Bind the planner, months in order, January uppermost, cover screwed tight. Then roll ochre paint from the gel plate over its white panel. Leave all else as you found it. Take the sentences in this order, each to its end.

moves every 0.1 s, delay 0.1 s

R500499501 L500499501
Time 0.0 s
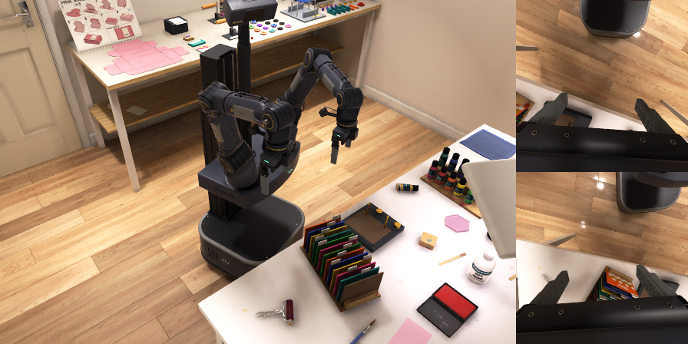C540 R518711486500600500556500583110e470673544 L581733550500600500556500583110e562676627

R500498501 L500498501
R500495501e500496500 L500495501e500496500
R499490502e500490500 L499491502e500490500
R499485502e500485500 L499486502e500485500
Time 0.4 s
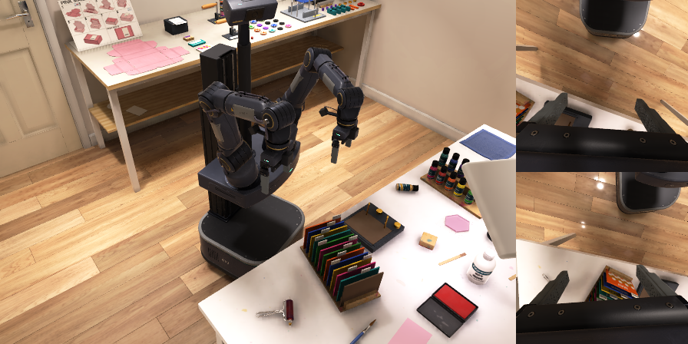C540 R519710486500600500556500583110e470672544 L581732550500600500556500583110e562676626

R500481502e500482500 L500482501e500482500
R500478501e501479499 L500477501e500479500
R500474501e501478499 L500474501e500478500
R499472501e501478499 L499472501e500478500
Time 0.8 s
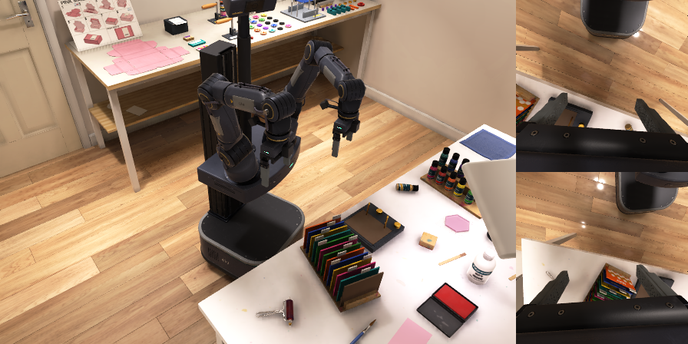C540 R518702486500600500556500583110e470665544 L581724550500600500556500583110e562669626

R499472502e501478499 L500473501e500478499
R500476502e501478500 L500476502e500478500
R500478501e501478500 L500478502e500478500
R500477501e500478499 L500477501e500478500
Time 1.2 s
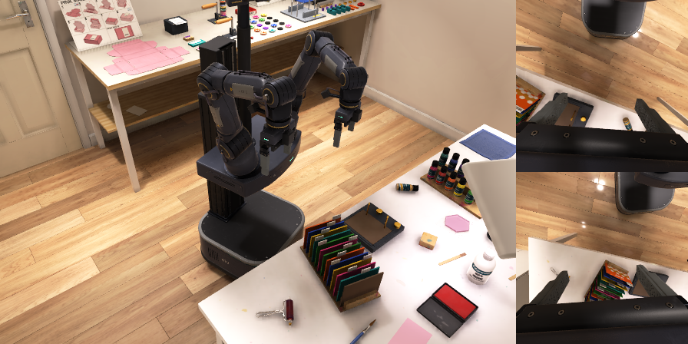C540 R518691486500600500556500583110e471656544 L581714551500600500556500583110e562659626

R500476501e500478499 L500476501e500478499
R500478502e500478500 L499478501e500478500
R500477502e501478500 L499478501e500478500
R499477502e500478500 L500478501e501478500
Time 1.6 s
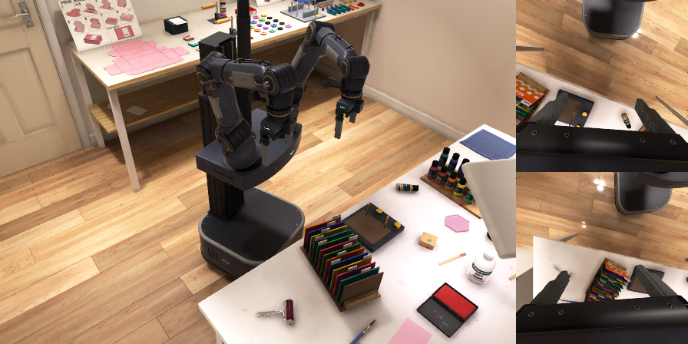C540 R519682486500600500556500583110e471647544 L581705550500600500556500583110e562650626

R499477501e500479500 L500477502e501479500
R500477501e500478500 L500477502e500478500
R500476502e501478500 L500476502e500478500
R500478502e500478500 L500478501e500478499
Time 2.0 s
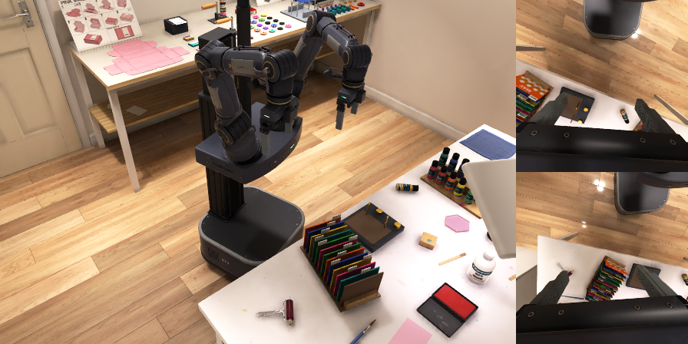C540 R518673486500600500556500583110e471638544 L581696550500600500556500583110e562641627

R500478502e500478500 L500478501e500479499
R500478501e500478500 L499478501e500478500
R500477501e500478500 L499478502e500478500
R499477502e500478500 L500478502e500478500
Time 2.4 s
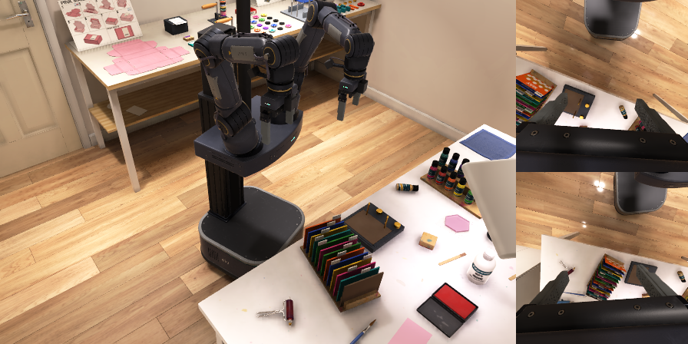C540 R519664486500600500556500583110e471629544 L581687550500600500556500583110e562632626

R499477502e500478500 L500478501e500478500
R500477502e500478500 L500477501e501479500
R500477501e501478499 L499477502e501478500
R500478502e500478500 L500478502e500478500
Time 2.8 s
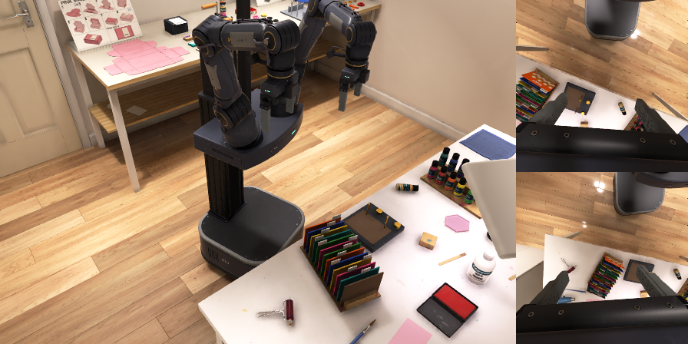C540 R518655486500600500556500583110e471620544 L581677550500600500556500583110e562623626

R499477502e500478500 L500478502e500478500
R500477502e500478500 L500477501e500478499
R500478501e500478500 L499478501e500478500
R500482501e500478500 L499482502e500478500
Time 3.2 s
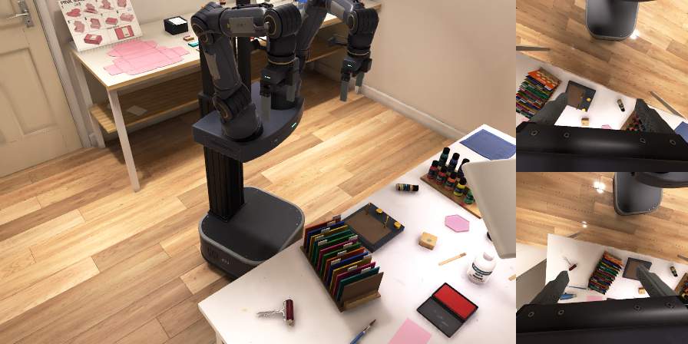C540 R519646486500600500556500583110e471610544 L581668550500600500556500583110e562614626

R499485502e499481501 L500486502e501481500
R499490502e499488501 L500490502e501488500
R500494502 Le500495500
hold
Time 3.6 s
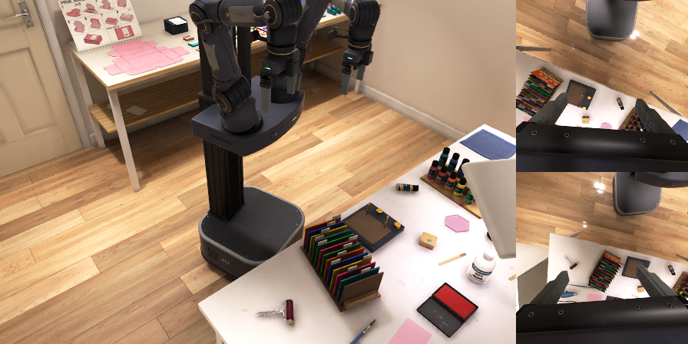C540 R518641486500600500556500583110e470603545 L581664550500600500556500583110e562606627

hold
hold
R499501501500501499500 L500500500500499500500
R499507500500502499500 L500504497499497501500
R500520498500506497500 L500514490499492503500
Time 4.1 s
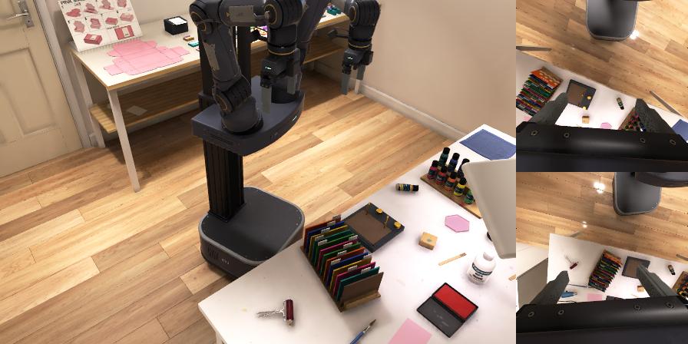C540 R519641486501600500557499582110e470602544 L581664550500600500556500583110e562606626

R501533497500510494500 L500525483498487505500
R502545494500514492500 L501535475498483507500
R502553493500516491500 L501542470497479508500
R502556492500517490500 L501544468497478508500
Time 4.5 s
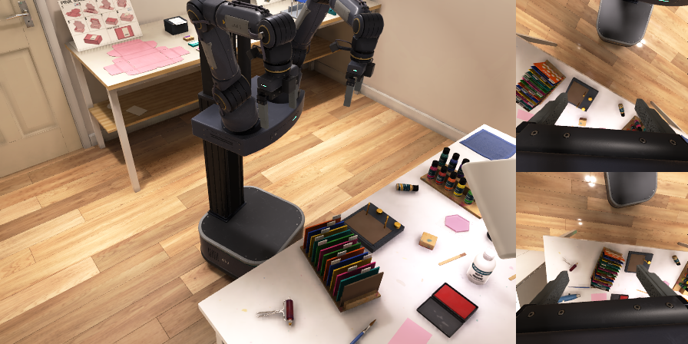C540 R519654484508600500567495574110e468602547 L581673543494600498541505591110e564610620

R501557492501517489500 L502545467497477509500
R501555492501517490500 L501544468497477509500
R502557492500517490500 L502545467497477509500
R502557492500517490500 L501544468497478508500
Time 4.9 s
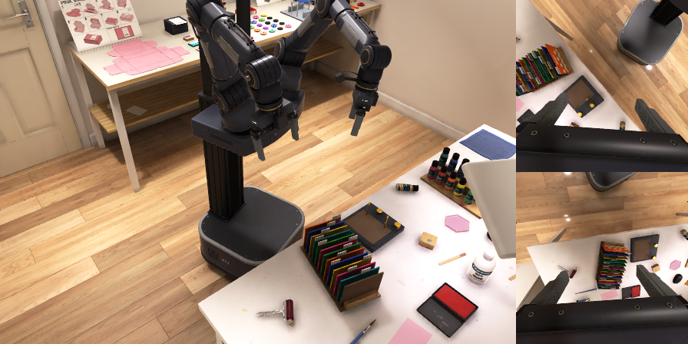C540 R520678480521598498581483556110e467602546 L582692529483598491509511599110e569619608

R502556492500517490500 L501542469496478508500
R502557492500518490500 L501538472497480507500
R502555492500517490500 L501531477497484506500
R501550493500515491500 L501520486498489504500
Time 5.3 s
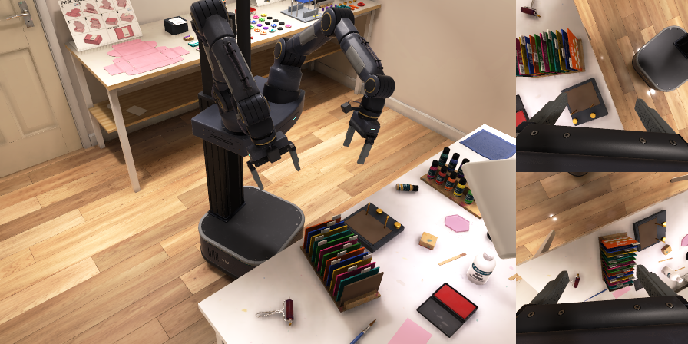C540 R521702476533594492589471535110e471604540 L582710516476595481478513597110e572631598

R501541494499512493500 L500509493
R501525497499508495500 L499501499499498500500
R500514499500505497500
hold
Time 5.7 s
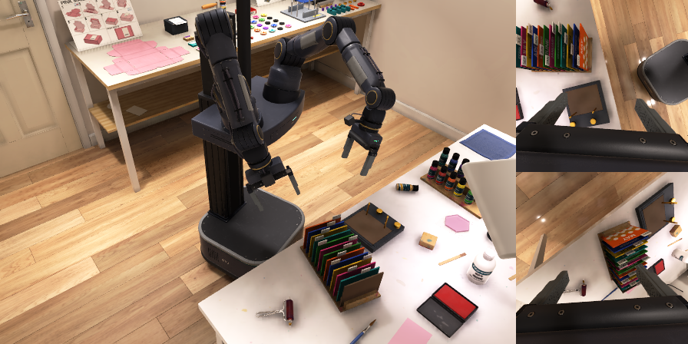C540 R521720473541590485591462519110e474609530 L583716511475594477467514593110e573635595

hold
L500499501
hold
hold
hold
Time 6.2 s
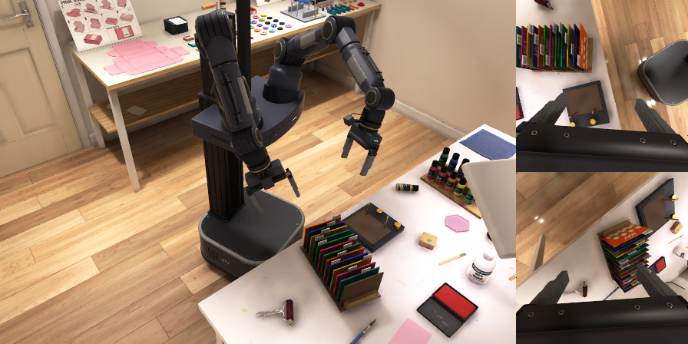C540 R521721473542590485590461517110e474610529 L582716511475594477467514593110e573635595

R499498502 L500498502
R500498503 L500498503
R500498503
hold
hold
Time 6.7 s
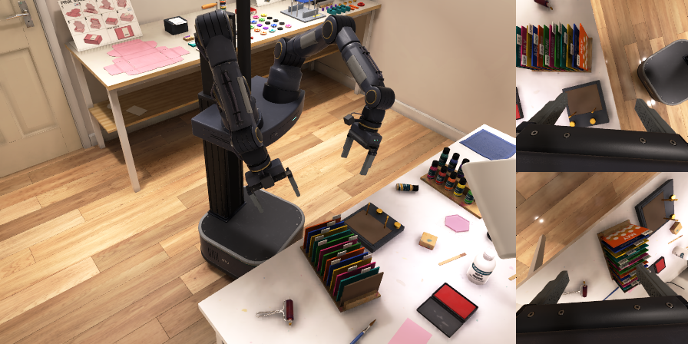C540 R521721473542590485590461517110e474609529 L583715512475594477467514593110e573634596

hold
B504498504
B514491513
B528482526
B538476536
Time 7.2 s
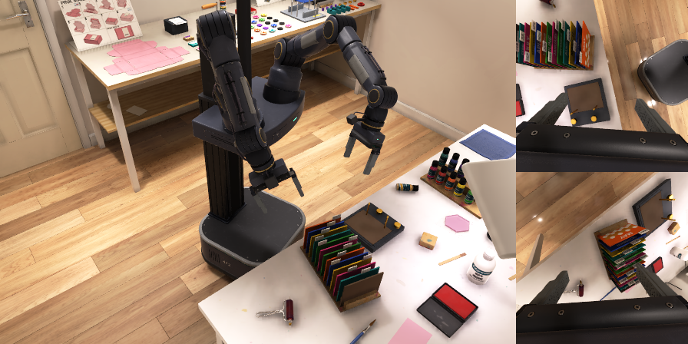C540 R526720471542589486590461519110e477609527 L586715511476594476465515592110e574634595

B541475539
B536478534
B524486523
hold
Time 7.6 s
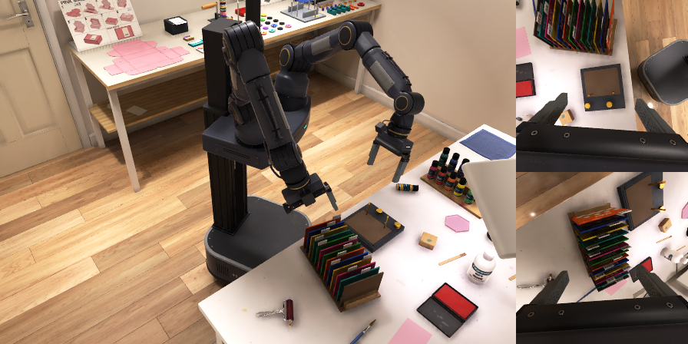C540 R550721457543590491588461528110e494609509 L606716503478594474456514589110e584635586

hold
hold
hold
hold
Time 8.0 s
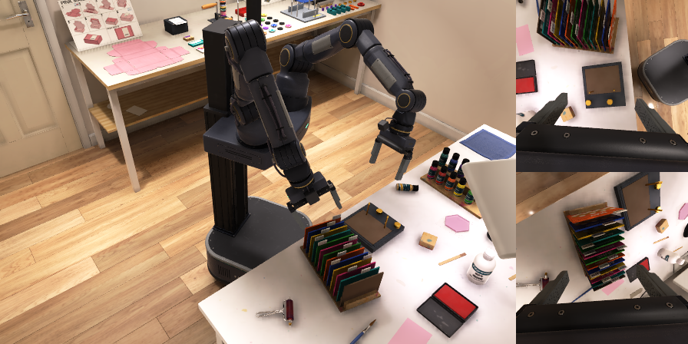C540 R551720458543590490587461529110e497609507 L606715504479594474455515588110e586634586

hold
hold
hold
hold
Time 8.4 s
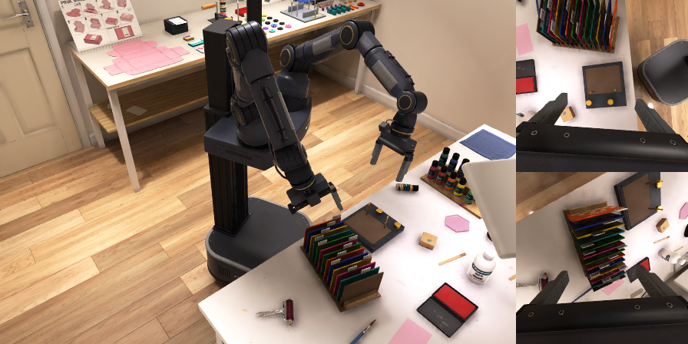C540 R551721457543590491587461529110e497609506 L607715503479594474455514588110e586634585

hold
R499500501501501500460
R499501501503503500460
R498503500507508499460
R498506499511513499500
R496509498516517499500
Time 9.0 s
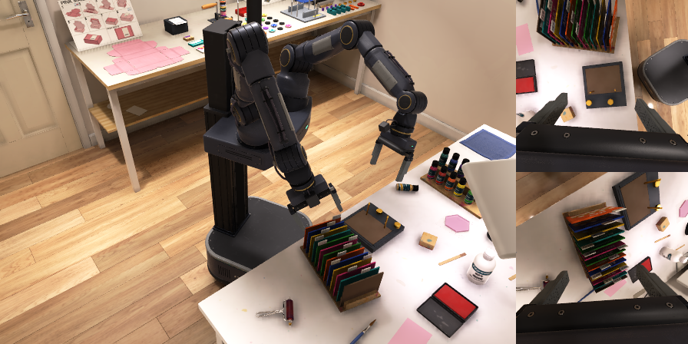C540 R551721457543590493589459523110e498610506 L607715503479594474455514588110e586634585

R496511498519519499460
R495512498519520499460
R496512498520521499460
R496511498520521498460
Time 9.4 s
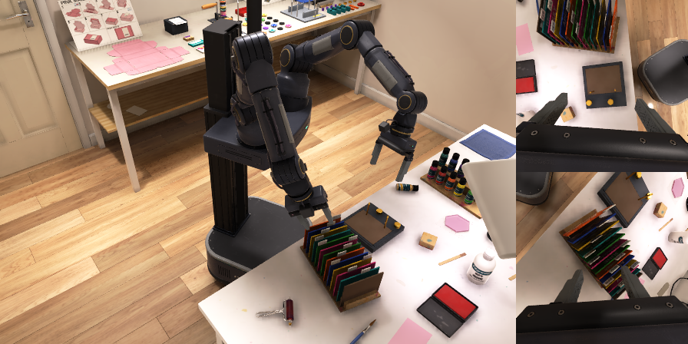C540 R550726455544590504589457488054e501614500 L607715503479594474455514588110e586634585

R496511497520522498470
R495512498519522499500
R496512498520521499500
R496512498520520499500
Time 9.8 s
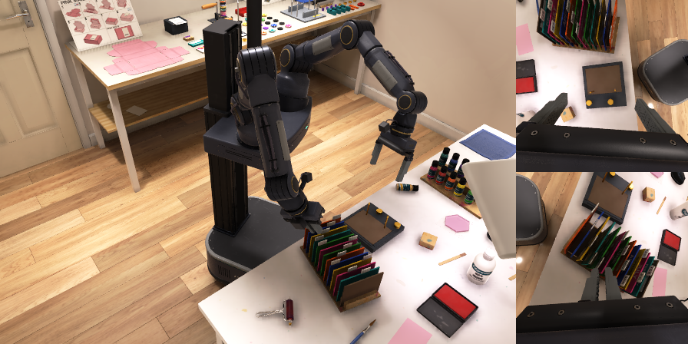C540 R548731454549586515579464450009e504620493 L607715503479594474455514588110e586634585

R495512497520521498500
R495512498519521498500
R496511498519521499500
R497510499517519499500
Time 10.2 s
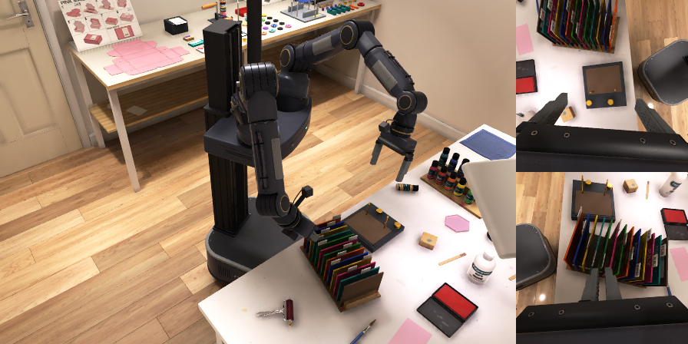C540 R546737452556579523559481421009e504628486 L607715503479594474455514588110e586634585

R497509499514515499500
R497506500509510499500
R498503500505506500500
hold
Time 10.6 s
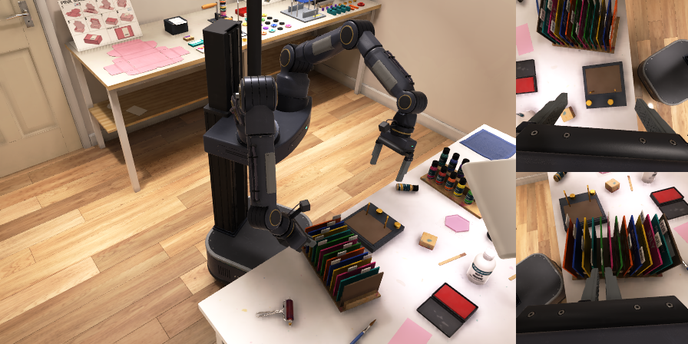C540 R545741452562574526540499408009e504633482 L607715503479594474455514588110e586634585

hold
hold
R501500502
R504503503
R510510506500499499500
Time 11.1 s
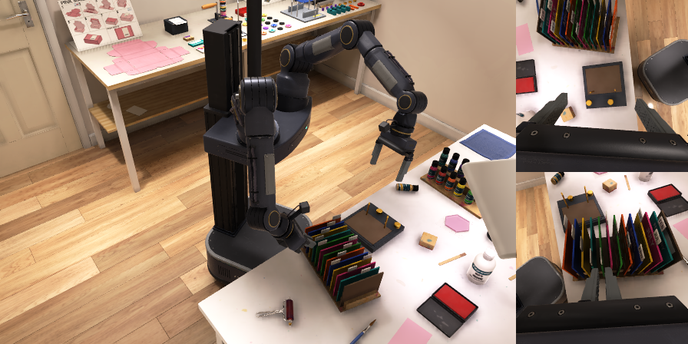C540 R545741452563573526538500408009e504634482 L607715503479594474455514588110e586634585

R516516508
R519520509
R518518508
R512514506
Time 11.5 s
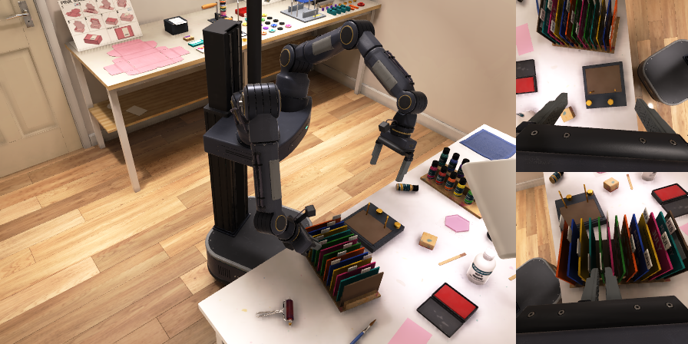C540 R551747454563573527539500408009e507638479 L607715503479594474455514588110e586634585

R506507504
R502502503
R501500502500500500491
R500499501
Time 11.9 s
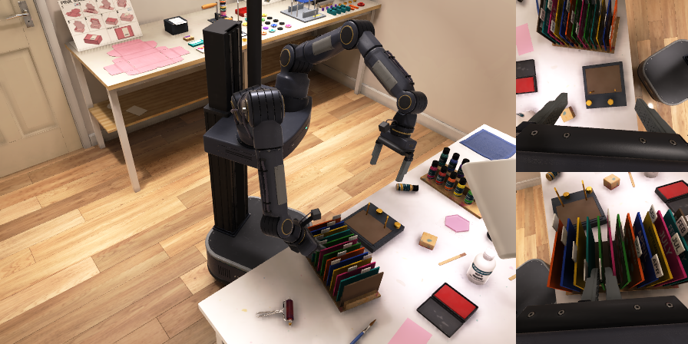C540 R555751455563573527539500408009e509640478 L607715503479594474455514588110e586634585

hold
hold
hold
hold
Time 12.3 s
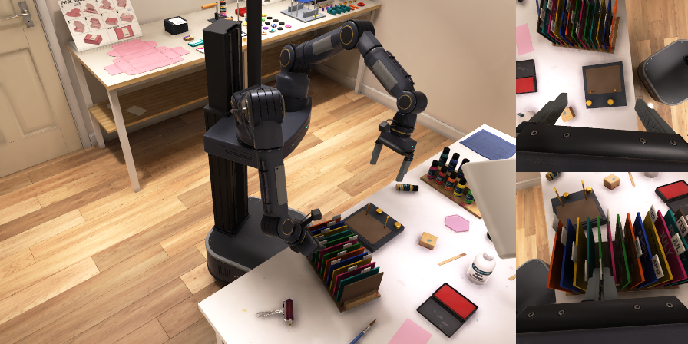C540 R555751455563573527539500408003e509640478 L607715503479594474455514588110e586634585

R499498501
R498495501
R496489500
R490474497
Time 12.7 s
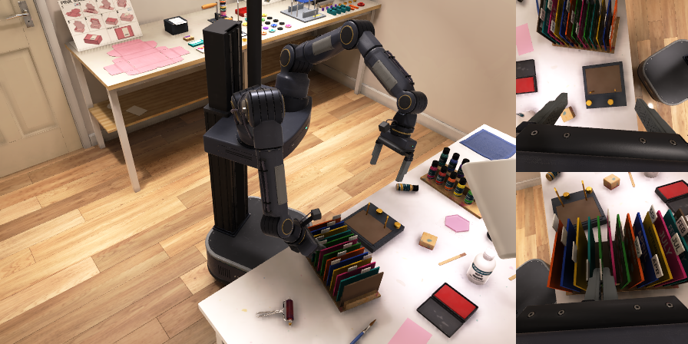C540 R554751455563573527539500408003e508640478 L607715503479594474455514588110e586634585

R484458495501501500500
R479445492504504499500
R477440492509507497500
R477443492516511495500
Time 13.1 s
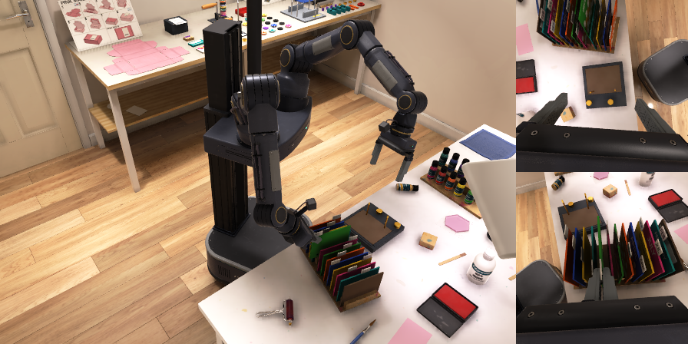C540 R549736453564572527537502407003e505630484 L607715503478594474455514588110e586634585

R480452494521515494500
R487468496523517494500
R494482499524518494500
R501495504525518493500
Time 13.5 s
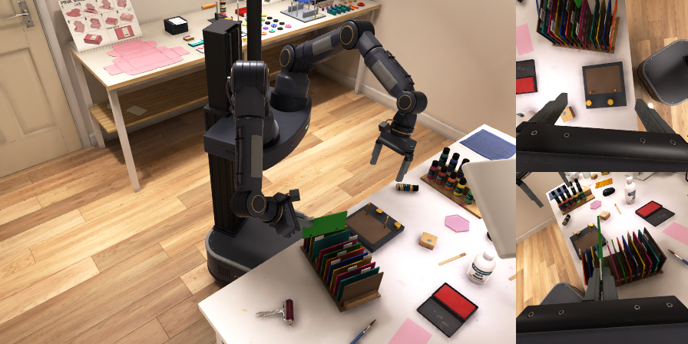C540 R541717450574560530519524405003e499626487 L607715503479594474455514588110e586634585

R507501509525518493500
R518507521524518493500
R530511533523518493500
R539517543524518494500
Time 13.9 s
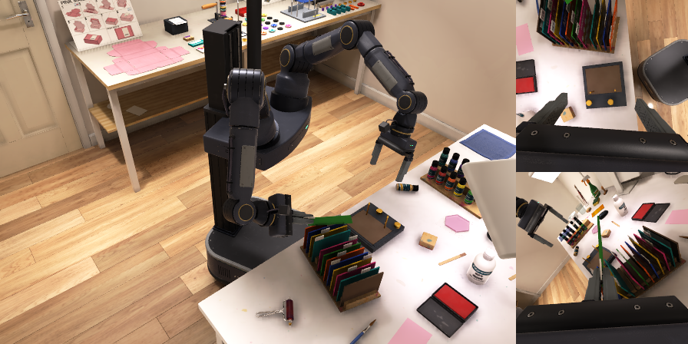C540 R544717453587541527500556417003e497629484 L607715503479594474455514588110e586634585

R543522546524518494500
R546525549524518494500
R545525549524517494500
R545525550524517494500
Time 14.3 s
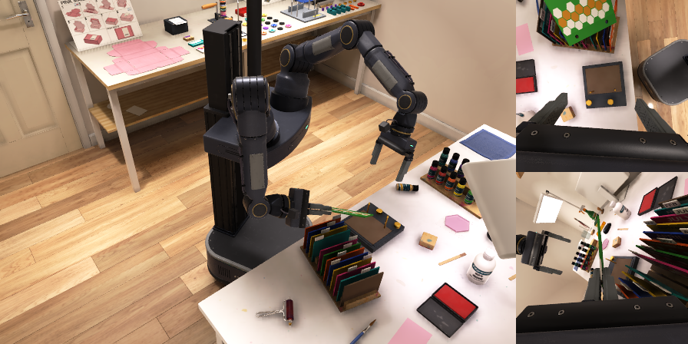C540 R562726471596526515487581443003e500634481 L607715503479594474455514588110e586634585

R545526549524518493500
R540522543521516494500e526551481
R535519539518514495500e528551486
R522512525511509497500
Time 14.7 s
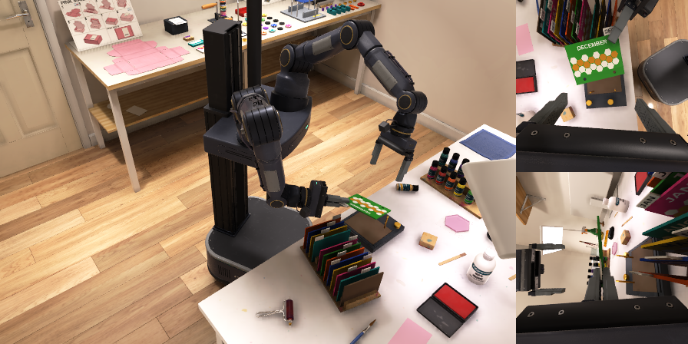C540 R580736491599514498486596477003e509653472 L607715503479594474455514588110e586634585

R512506515507505498500
R504501505
hold
hold
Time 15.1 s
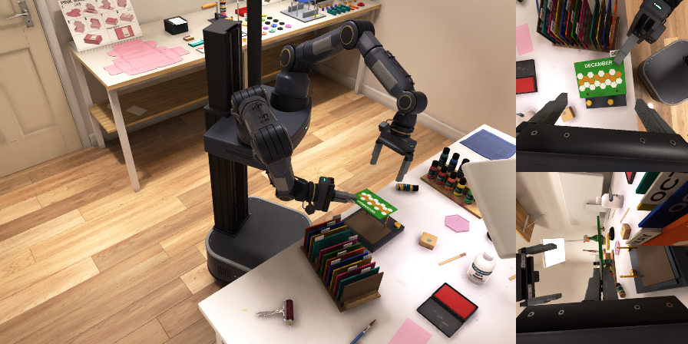C540 R586740498599512491487599489003e514663470 L607715503479594474455514588110e586634585

R499499501500501500500
hold
R500499501
hold
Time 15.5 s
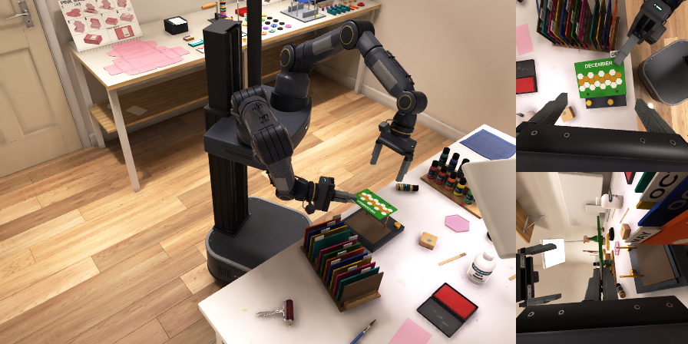C540 R586740498599512490487599490003e514663470 L607715503479594474455514588110e586634585

hold
R500500501
R500503500
R501508499
